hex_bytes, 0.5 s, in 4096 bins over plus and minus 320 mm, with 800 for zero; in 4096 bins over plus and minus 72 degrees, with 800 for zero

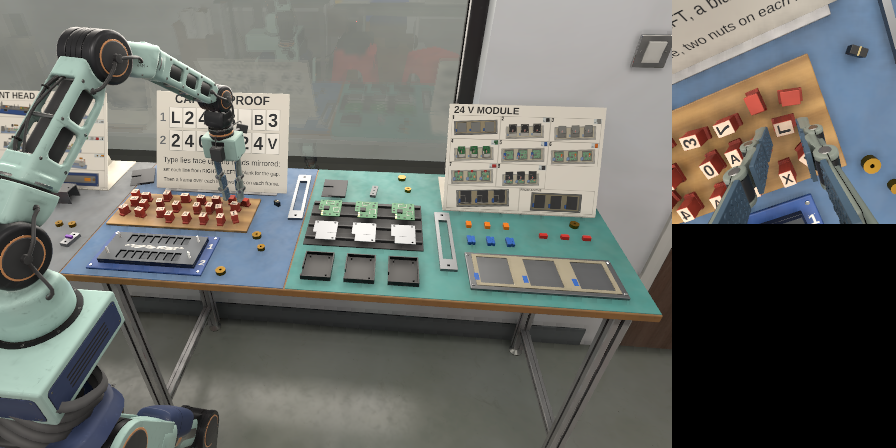R -305 687 1097, 0 100 1, 97 0 -24, 31. Base. Camera 746, -1 59 81, 100 2 0

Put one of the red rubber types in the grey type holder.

7FF801880800800800E7B800800800
